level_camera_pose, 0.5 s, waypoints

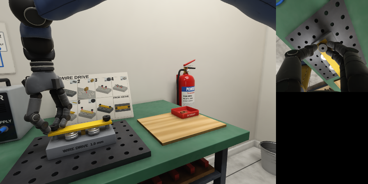R -296 170 415, 0 100 0, 26 0 96, 27, tips 0 -25 177, 15 24 178, -15 24 179. Base. Camera 266, -1 18 98, 100 6 0
R426542354500600500526500596027t500500500i500500500m500500500 B500500500

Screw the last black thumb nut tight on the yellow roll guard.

R426542353500600500503500600003t500524490i500480493m500480492
